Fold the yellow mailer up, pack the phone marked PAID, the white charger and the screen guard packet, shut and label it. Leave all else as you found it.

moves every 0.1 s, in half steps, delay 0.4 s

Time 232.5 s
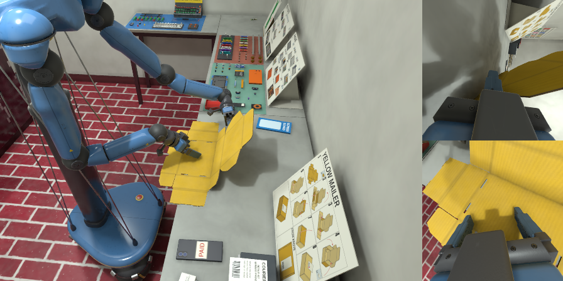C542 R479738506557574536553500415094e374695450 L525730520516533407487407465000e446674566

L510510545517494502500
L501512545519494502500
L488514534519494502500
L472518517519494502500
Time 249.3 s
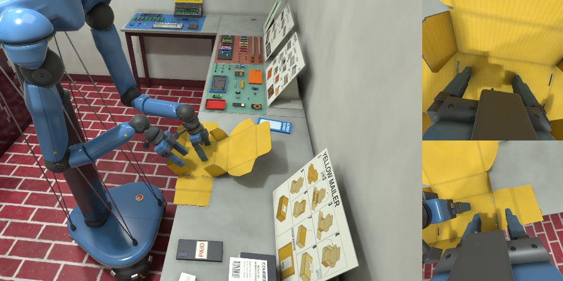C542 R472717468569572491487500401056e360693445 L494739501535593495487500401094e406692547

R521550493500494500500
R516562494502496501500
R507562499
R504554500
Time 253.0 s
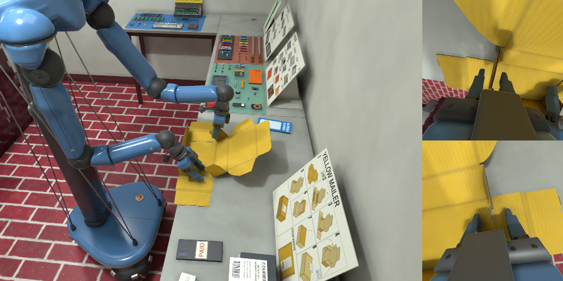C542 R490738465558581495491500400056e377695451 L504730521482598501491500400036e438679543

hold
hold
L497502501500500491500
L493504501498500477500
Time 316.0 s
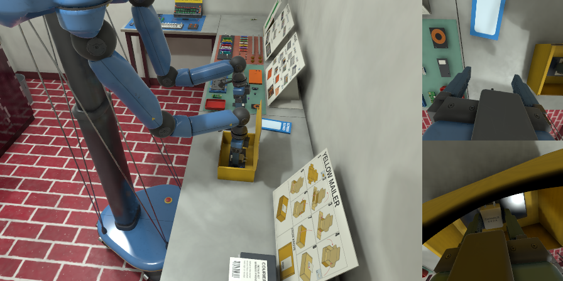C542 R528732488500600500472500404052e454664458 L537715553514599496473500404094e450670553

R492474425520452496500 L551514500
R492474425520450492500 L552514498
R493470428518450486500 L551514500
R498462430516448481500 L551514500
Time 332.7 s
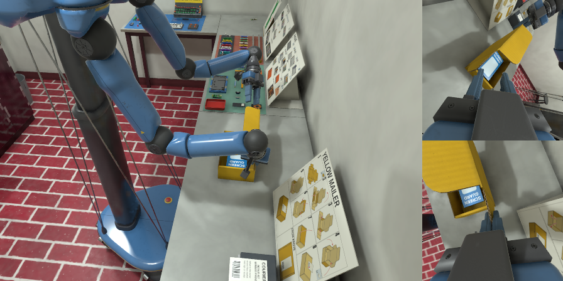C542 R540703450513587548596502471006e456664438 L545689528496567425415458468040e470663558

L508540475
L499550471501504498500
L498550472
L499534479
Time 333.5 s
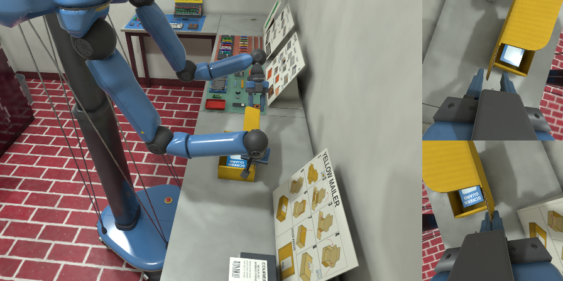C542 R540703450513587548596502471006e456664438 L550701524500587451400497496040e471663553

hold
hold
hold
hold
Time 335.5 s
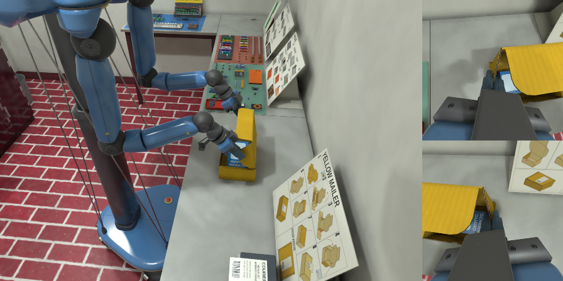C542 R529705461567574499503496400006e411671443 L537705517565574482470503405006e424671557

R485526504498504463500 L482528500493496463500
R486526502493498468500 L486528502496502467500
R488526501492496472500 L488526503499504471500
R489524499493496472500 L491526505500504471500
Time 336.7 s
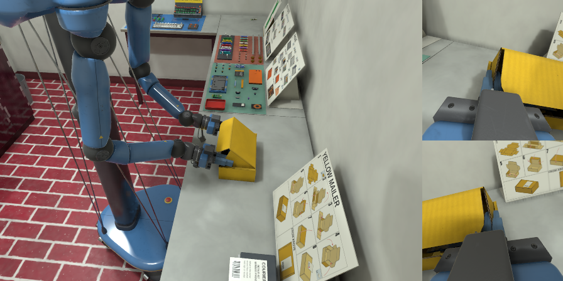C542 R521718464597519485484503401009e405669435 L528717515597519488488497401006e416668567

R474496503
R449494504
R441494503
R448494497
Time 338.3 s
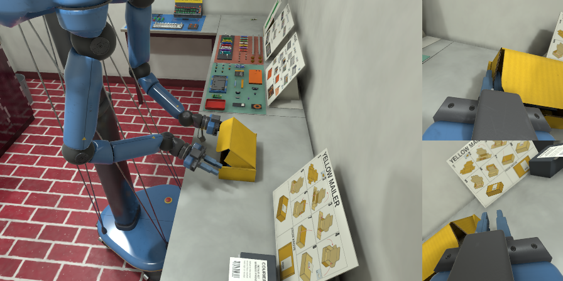C542 R508707444585532458448539424020e393665428 L528718515597519488488497401006e416668567

R531462568592532517530
R531480597589520527500
R529498611581506539500
R524510616572496548500
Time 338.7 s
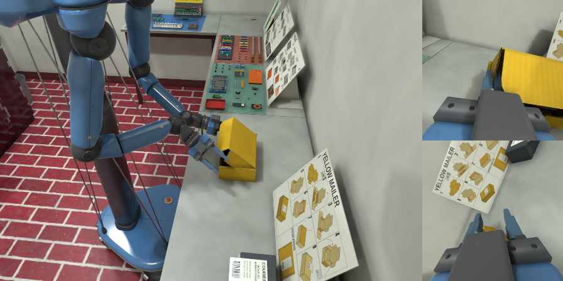C542 R512698444570556455430564468060e401668436 L528718515597519488488497401006e416668567

R515520616564486560500
R506524607557478565500
R503516568537482547500
R501506529516492523500
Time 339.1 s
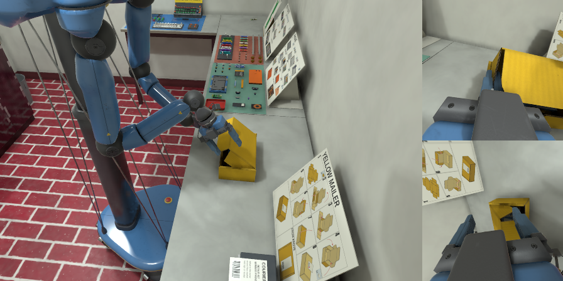C542 R518694465548588494414548516086e422671446 L528718515597519488488497401006e416668567

hold
R499502502502500501500
hold
R500502500
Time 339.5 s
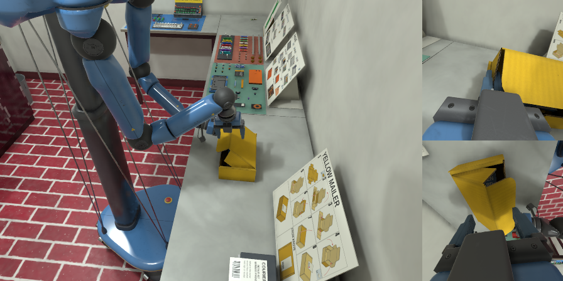C542 R519698483511595529401506515086e440669450 L528718516597519488488497401006e416668567

hold
R500500500
R499506502502500505488
R500520504503500517500
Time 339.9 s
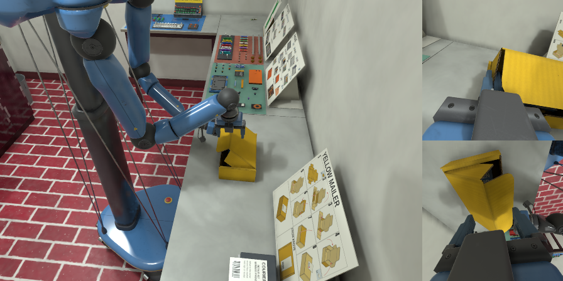C542 R519698484509595530401505514086e440669450 L528718515597519488488497401006e416668567

R501528507501500521500
R501526507501498512500
R500518504 L500500500500500500514
R499508502
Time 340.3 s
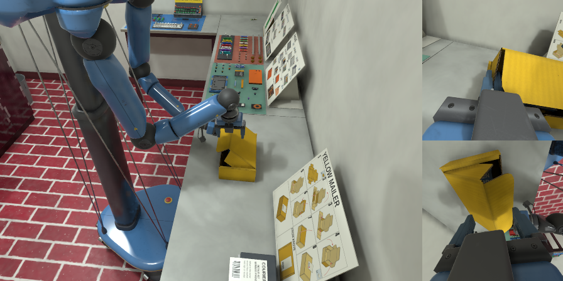C542 R519699484506595531401501514086e443669450 L528718515597519488488497401006e416668567

hold
hold
hold
hold
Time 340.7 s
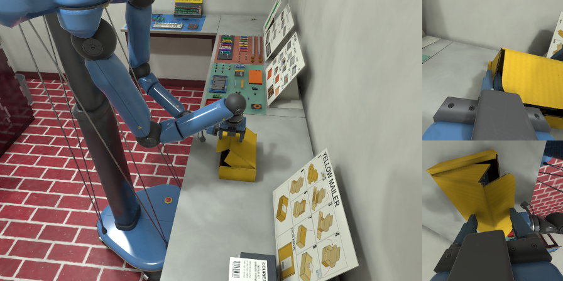C542 R519704485498595531401494514074e444668450 L528718516597519488488497401006e416668567

L486498502
L455492505
L434490508
L430492511
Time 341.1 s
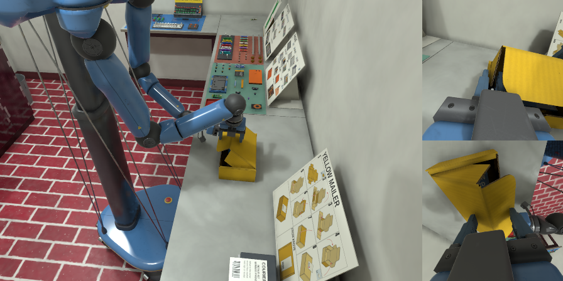C542 R519704485498595531401494514074e444668450 L528718515597519488488497401020e416668567

L448492526
L476492550
L496492563511494501500
L504490560532484507500
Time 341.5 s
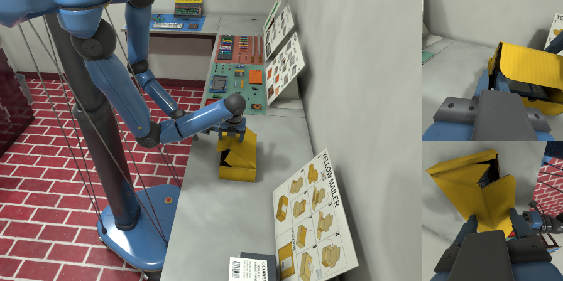C542 R519704485499595531401494514074e444668450 L516716517597520488488497401020e413666576

L510492554547478514500
L511494550551476522500
L513496546549478532500
L516500536543482540500
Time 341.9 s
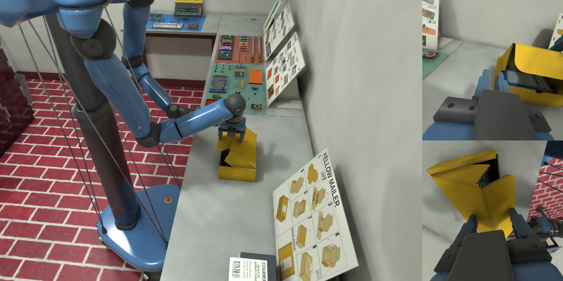C542 R519704485499595531401494514074e444668450 L513714529597523495493508401020e405662579

L522502524537486547540
L529504509530494552540
L532506498523504558540
L535508492517516561540
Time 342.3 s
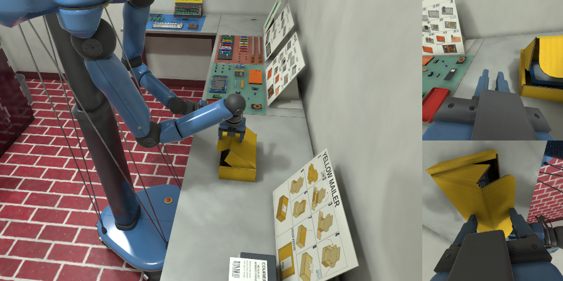C542 R519704485499595531401494514074e444668450 L516714539589541521502542409020e407664576

L535506488509528560540
L536506484504540557530
L535506479498554555500
L530506474491566551500
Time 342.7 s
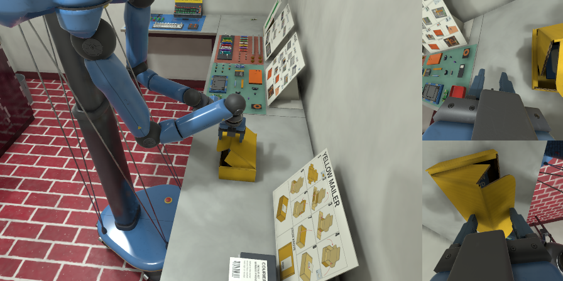C542 R519704485499595531401494514074e444668450 L523715540565570529478554419050e416669563

L523508467483576545500
L518510458477588538500
L512508457472586531500
L506504465470570521500
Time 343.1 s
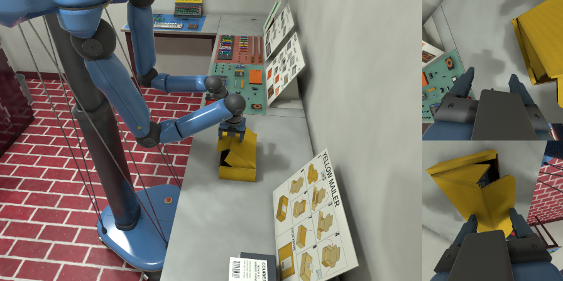C542 R519704485499595531401494514074e444668450 L530716535539592507431534437080e431671553

L503502470473556514500
L501502474475550510500
L501502480480538508500
L501502489488520506500
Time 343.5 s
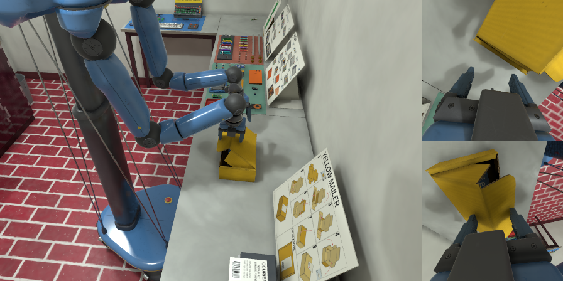C542 R519704485499595531401494514074e444668450 L533718527510596473401506485080e448670551

hold
L498500499500502500500
hold
hold
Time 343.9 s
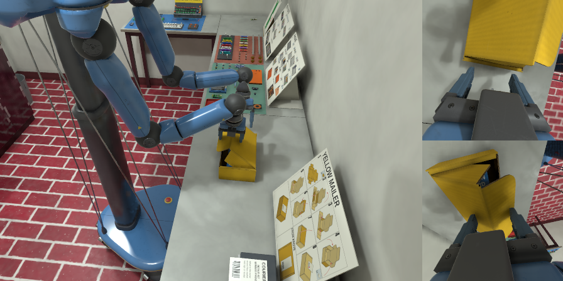C542 R519704485498595531401494514074e444668450 L534719523495591459401500513080e457668551

hold
R500500500 L497514488
R502500501501500503500 L496528476500498500500
L495530482
R502502501500500500487 L498524495
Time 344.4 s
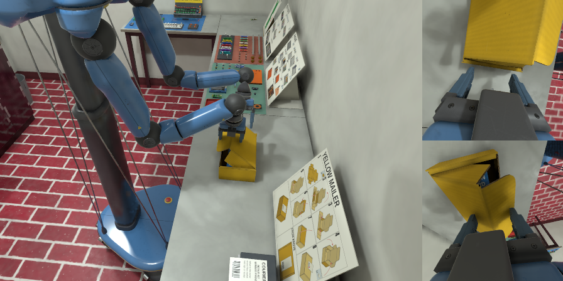C542 R519704485499595531401494514074e444668450 L534719523494591459401500514080e457668551

R503504499498500490500 L500514500
R504508500497500479481
R504518502493500468500
R502522501489500459490
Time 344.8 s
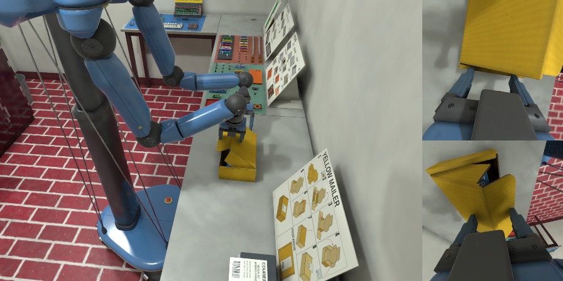C542 R519704485498595532401493514074e445668451 L533724519494591458401500513080e457668551

R504520500487502458492
R506516501487502463500
R509512500487502467500
R509510500488502474495
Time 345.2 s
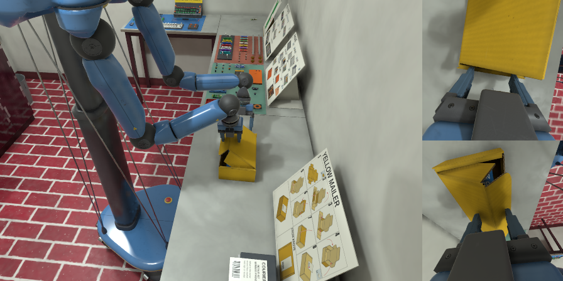C542 R520706485516595528402512514049e434670449 L533724519494590458401500514080e457668551

R506508501494502486500
hold
R504502500501500498500
R503502499500500500497
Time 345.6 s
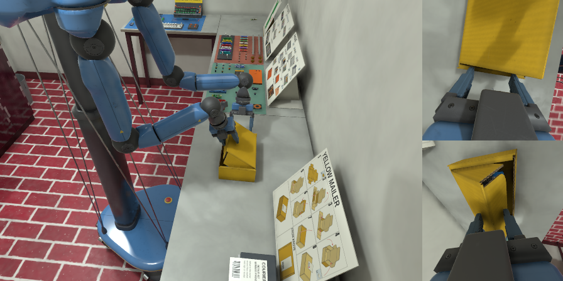C542 R520709485541590518409539512047e423671446 L533724519494590458401500514080e457668551

hold
R502504501
R500508500495502497500
R499510502490504493500
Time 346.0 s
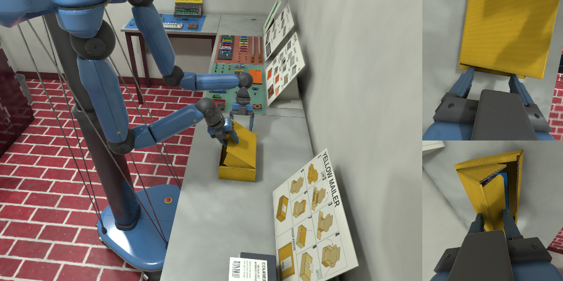C542 R521710485545588517411544512041e422671446 L533724519494590458401500514080e457668551

R497514501486506491500
R497516501485508490500
R496520500486508487500
R495524502488506483500
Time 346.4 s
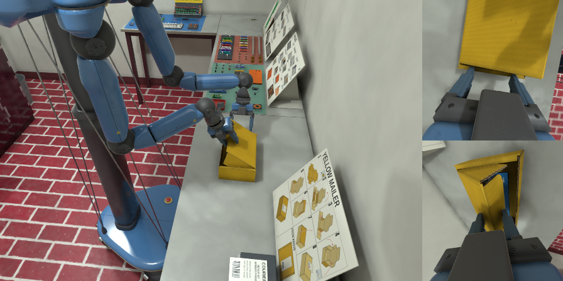C542 R520710485547587514412546512041e421671445 L533724519494590458401500514080e457668551

R495526502492504480500
R496524500495502482500
R495516502501500503500
R495508502505500527500
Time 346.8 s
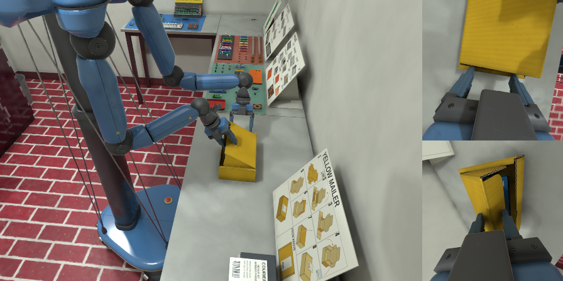C542 R519713485556583501418555511041e418671443 L533724519494590458401500514080e457668551

R497502501506500538500
R497500501506500538517
R493502501504500529500
R488506503504498520525
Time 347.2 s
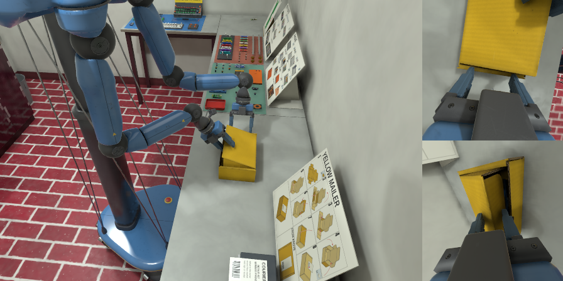C542 R518717486559580499420559511041e417671443 L533724519494590458401500514080e457668551

R485508504
R486508502501500507531
R493504501
hold
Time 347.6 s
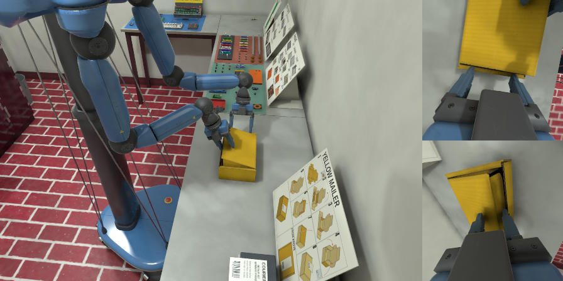C542 R516717486539592501409539512041e424671447 L533724519494590458401500514080e457668551

hold
R502502501
R499512502
R497522501
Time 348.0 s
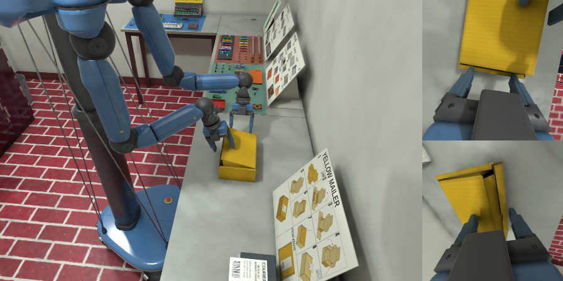C542 R513718486535594502407534512071e423671447 L533724519494590458401500514080e457668551

R497526501
R497530501
R500530500
R500528500
R503522499
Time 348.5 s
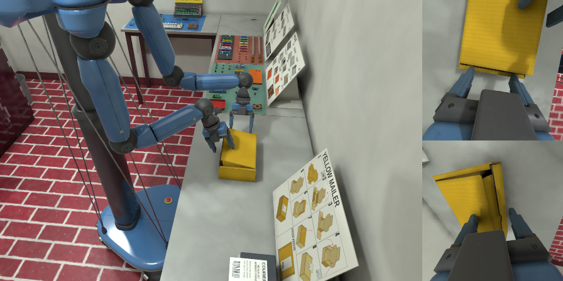C542 R513721486535594502407535512071e422671446 L533724519494590458401500514080e457668551

R503518499
hold
hold
R486470502
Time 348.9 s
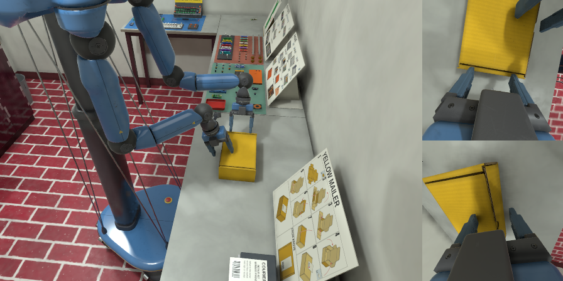C542 R512727487536593502407535512072e422671446 L533724519494590458401500514080e457668551

R476432495502500505476
R489436453
R506464405
R515480381
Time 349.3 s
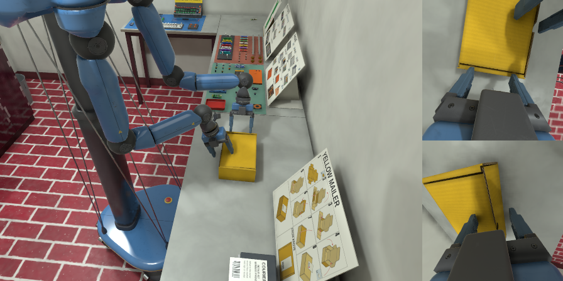C542 R512726486536593502407536512071e421671445 L533724519494590458401500513080e457668551

R517482377
R516482379
R515482381499508497500
R519482378507538490500
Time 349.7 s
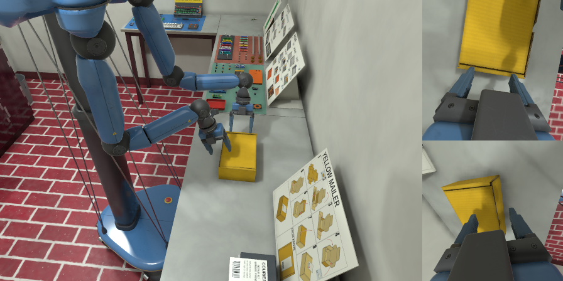C542 R510715473535594503407534513060e415671444 L533724519494590458401500513080e457668551

R520480376516564481500
R519482378513540477500
R515484381507502477500
R508488382501486474500
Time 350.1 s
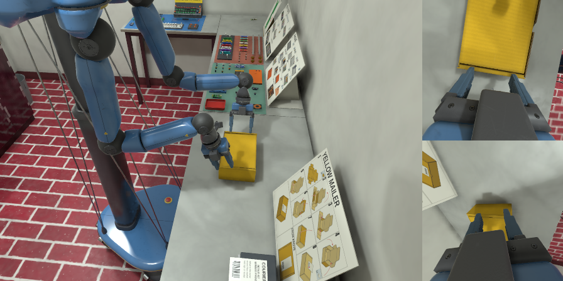C542 R513711447536593503408535518048e413671446 L533724519494590458401500513080e457668551

R498496384499484471500
R487504383494486471500
R481508382489488468500
R479508381485492466500
